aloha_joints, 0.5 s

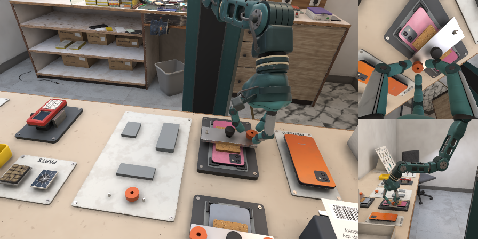R joints -39 15 79 -5 -60 -171, 423 270 859, -7 -5 -100, -85 -52 9, 35, tips 0 -25 152, 23 13 152, -22 13 153. Torso joints 796. Base. Camera 891 276 1208, -74 -31 -60, -41 91 3
[-0.685, 0.266, 1.382, -0.095, -1.046, -2.984, 0.24, 0.000, -0.025, 0.152, 0.023, 0.013, 0.152, -0.022, 0.013, 0.153, 0.796, 0.000, 0.000, 0.000]

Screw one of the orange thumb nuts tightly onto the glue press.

[-0.681, 0.266, 1.367, -0.092, -1.029, -2.975, 0.18, 0.000, -0.021, 0.153, 0.020, 0.011, 0.153, -0.017, 0.010, 0.153, 0.796, 0.000, 0.000, 0.000]
